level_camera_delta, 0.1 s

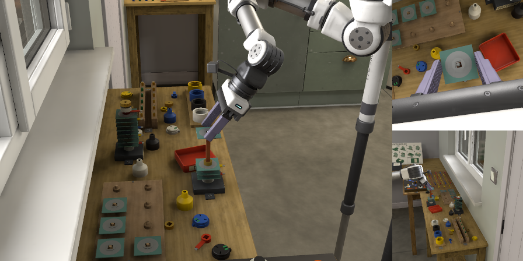R 30 568 1048, -58 81 -4, -8 0 100, 57. Base. Camera 737, 0 48 88, 100 0 0

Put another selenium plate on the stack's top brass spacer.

R500521500500500500490
